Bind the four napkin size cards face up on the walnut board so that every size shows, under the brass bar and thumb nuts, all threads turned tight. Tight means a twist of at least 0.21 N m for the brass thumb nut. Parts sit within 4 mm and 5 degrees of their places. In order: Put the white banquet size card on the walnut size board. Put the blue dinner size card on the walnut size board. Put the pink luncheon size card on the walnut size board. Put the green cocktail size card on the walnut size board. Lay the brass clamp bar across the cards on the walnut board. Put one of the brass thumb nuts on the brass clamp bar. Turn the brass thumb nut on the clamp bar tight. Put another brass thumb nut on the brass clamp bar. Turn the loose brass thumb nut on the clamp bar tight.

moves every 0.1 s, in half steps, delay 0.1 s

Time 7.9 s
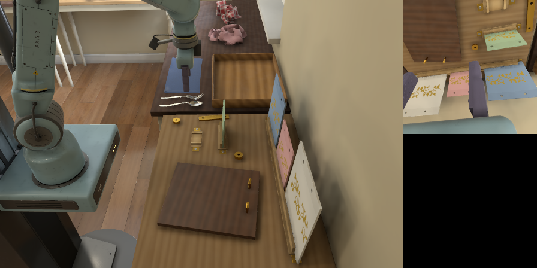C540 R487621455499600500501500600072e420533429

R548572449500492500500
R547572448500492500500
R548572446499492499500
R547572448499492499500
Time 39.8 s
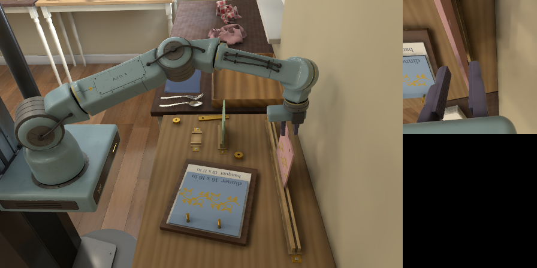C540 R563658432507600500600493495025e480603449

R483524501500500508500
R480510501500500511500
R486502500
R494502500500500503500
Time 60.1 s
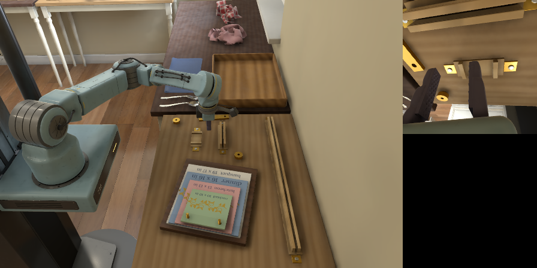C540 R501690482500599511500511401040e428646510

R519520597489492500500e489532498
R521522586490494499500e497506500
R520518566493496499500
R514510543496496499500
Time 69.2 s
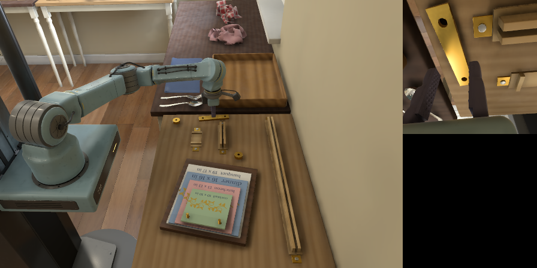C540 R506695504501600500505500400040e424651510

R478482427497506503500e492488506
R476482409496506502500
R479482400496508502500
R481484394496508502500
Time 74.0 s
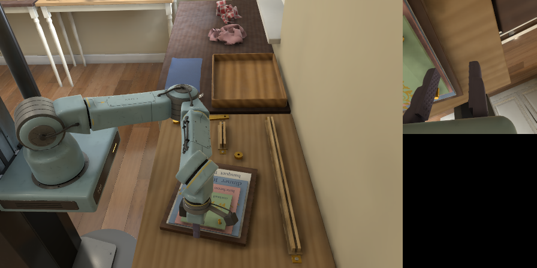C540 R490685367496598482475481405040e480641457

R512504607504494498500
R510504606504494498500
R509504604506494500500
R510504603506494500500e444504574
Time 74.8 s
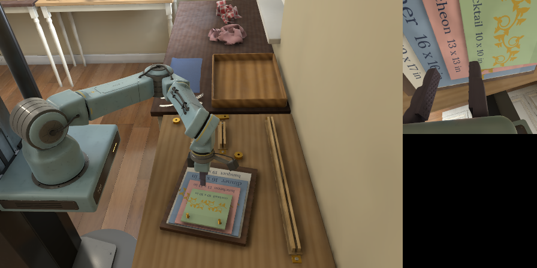C540 R495685412498599488484488402040e458641490

R510508606506494500500e441512546
R512510604506494500500e442514541
R509510604503492500500e443508537
R506506605503492500500e443506534
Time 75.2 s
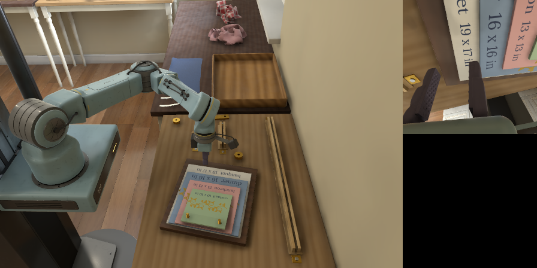C540 R497687435499600491489491401040e444644501

R506504605506494500500e449506528
R506506607506494500500
R505506606504492498500
R505506606504492498500
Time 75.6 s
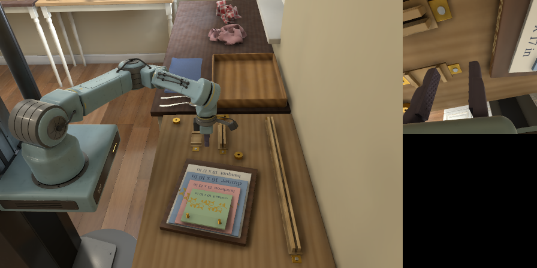C540 R498689458499600494494494400040e432645508

R507508603506494500500
R512510604506494500500e476512508
R516512603506492500500e484522502
R521516600504492498500
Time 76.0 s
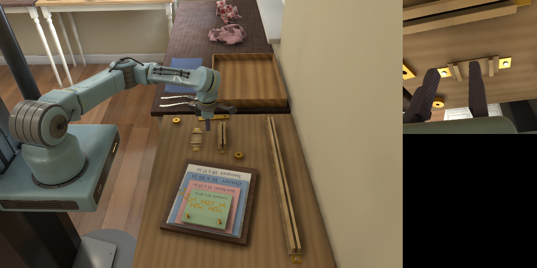C540 R500690482500600497499497400040e424647511

R523518590504494498500
R522518579503494500500
R519514556503496500500
R514508532
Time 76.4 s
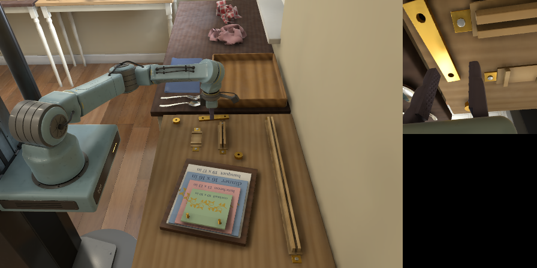C540 R505694502500600499504499400040e424651510

R507504513501498499500
R503502503501498499500
hold
hold
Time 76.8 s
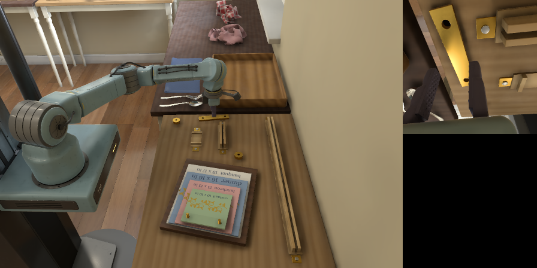C540 R506695506500600500506500400040e425651510

R500506500
R501514499e500500500
R501526499501500501500e504502498
R503532500501500501460e503506497
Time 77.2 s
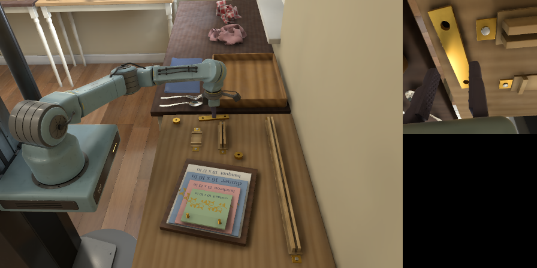C540 R506697506500600500506500400040e425652510

R502526504e501504499
R499512507e499496501
R499504507
hold
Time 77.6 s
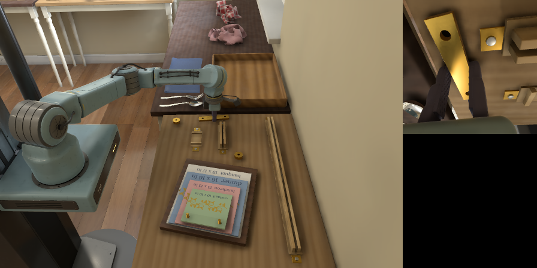C540 R507702507500600501506501400024e425652509

hold
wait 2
R500500500
R499490499e500480506
R500474494500502500500
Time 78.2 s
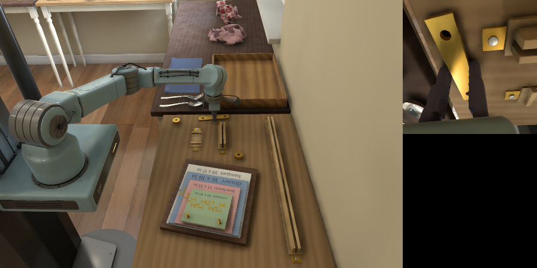C540 R507702507500600501506501400023e425652509

R498450476501504499500
R497432453501506499500
R499432431501508501500
R506444412500510503500
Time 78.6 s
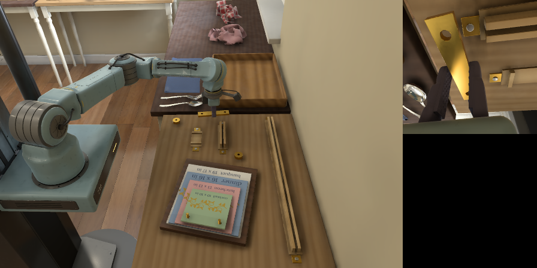C540 R506690500501600502503502400023e425643511

R515462399499508501500e538468486
R521476396499508501500
R524488393499508501500
R525494392499508501500
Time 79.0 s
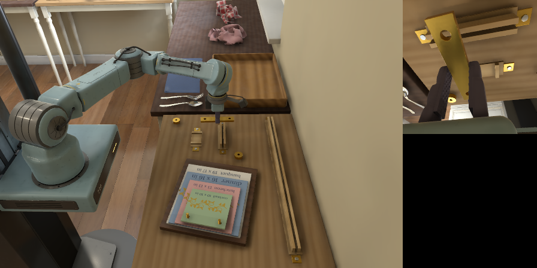C540 R509683479499600502496502400023e432634509

R525498392499508501500
R524500393499506501500e560496460
R522498395500506500500
R522498392500506500500
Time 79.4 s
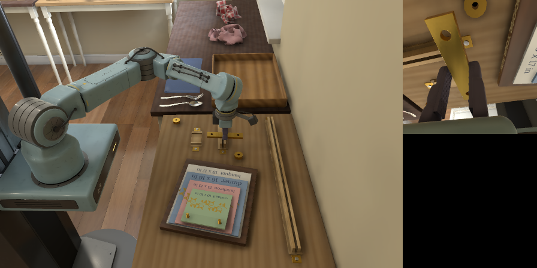C540 R515683455498600501491501400023e446631501

R522498392499506501500
R521494393500508500500
R521492396500508500500e560492439
R521492393500506500500e560498433
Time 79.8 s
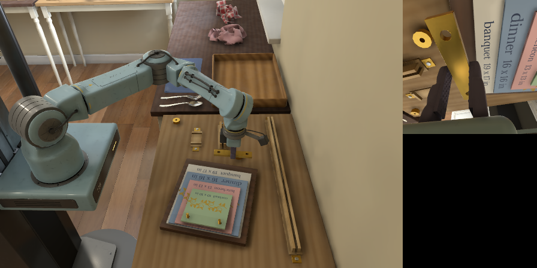C540 R519682431498600501485501401023e460628489

R522494392500506500500
R522494392500506500500
R519502395500506500500
R517506395500506500500
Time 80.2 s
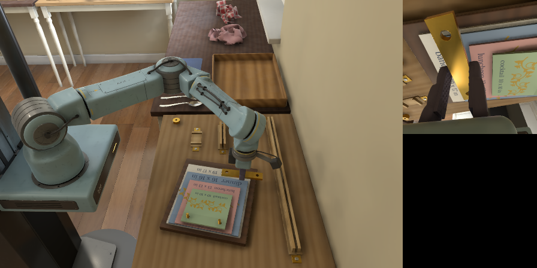C540 R525682405498600501480501402023e475627468

R512508394499506499500e543512417
R509512394499506499500e536514415
R505516395500506497500
R501518402500506497500
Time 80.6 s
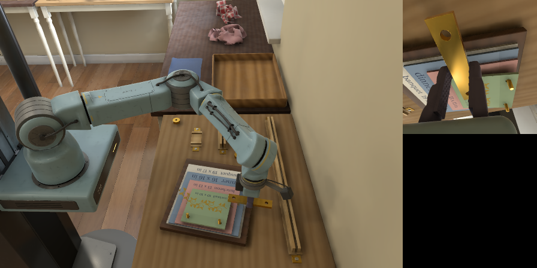C540 R527684384498600501476501403023e482629454

R496520425
R496522452e509524462
R494520478
R494520495
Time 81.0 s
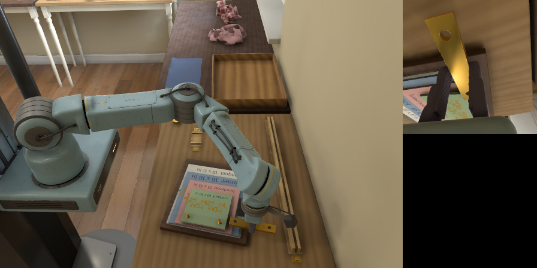C540 R527689370499600501474501403023e486632440

R496512502
hold
hold
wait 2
R496498502
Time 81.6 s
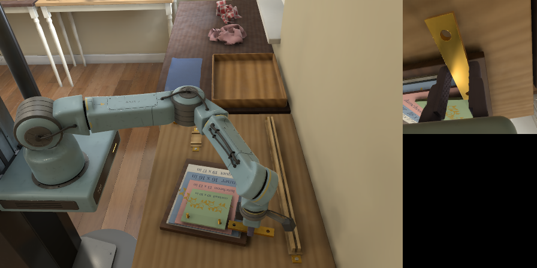C540 R526691370500600501474501403023e486634440

R492498503
R492498503
R496500502
R497500500
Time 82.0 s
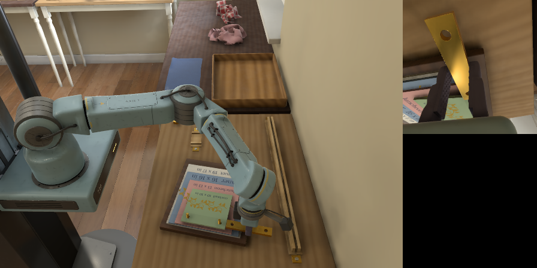C540 R524691370500600501474501403023e486634441

hold
R497498500
hold
hold
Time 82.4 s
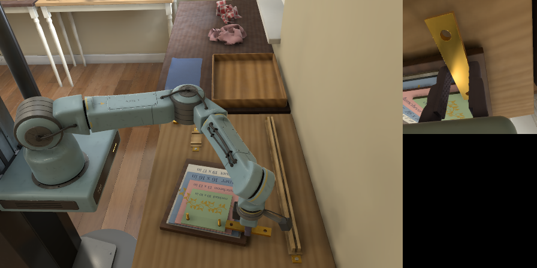C540 R524691370500600501474501403023e486634441

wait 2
R500488500
R497476500
R489458503500502500500
R475450506
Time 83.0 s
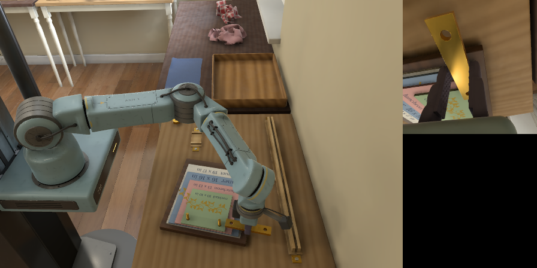C540 R524689370500600501474501403023e486632442

R447464513
R419488519e486480547
R406498524500500500500e483492553
R407500523500502500500
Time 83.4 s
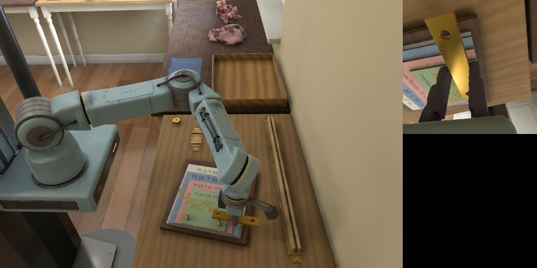C540 R513682373500600501473501404023e484625449

R423500518500502500500
R438504516
R465508508
R486510503
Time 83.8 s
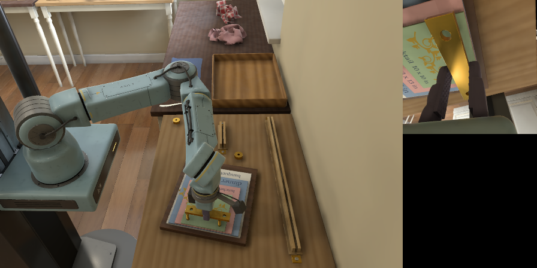C540 R495682377501600500473501404023e481623457

R497508500
hold
hold
hold
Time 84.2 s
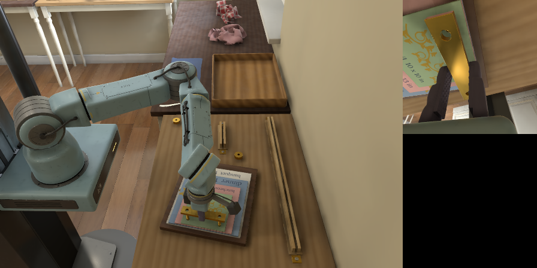C540 R494684377500600501473501404023e481623457

R499502499
R497504500
R499504501499500499500
R501504501497498500500
R500506500
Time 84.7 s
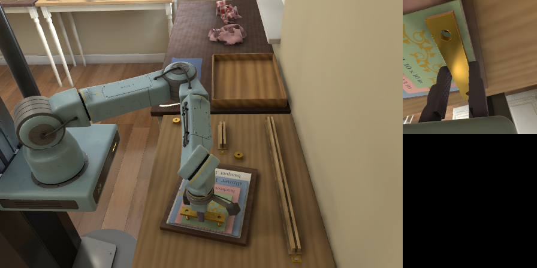C540 R493685377501600500473500404023e481624458

R500508500
R500510500
R500514500
R500520500
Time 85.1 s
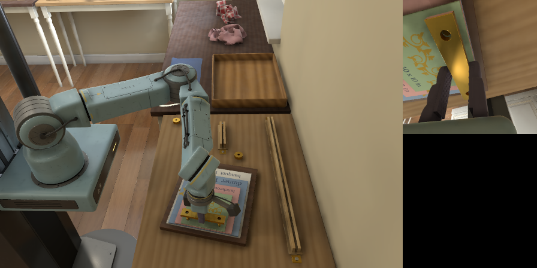C540 R493687377500600499474499404023e480626458

R500522500
R500520500
R500516500
hold
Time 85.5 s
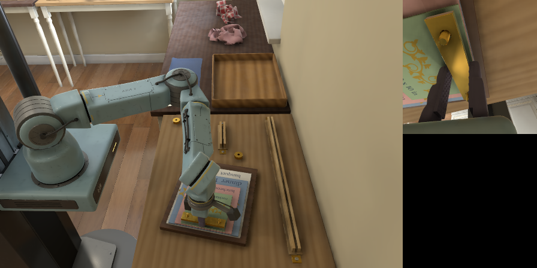C540 R493691377500600499473499404023e480630458

R500502500
hold
hold
R499502499500500500540
R499502499500500500540
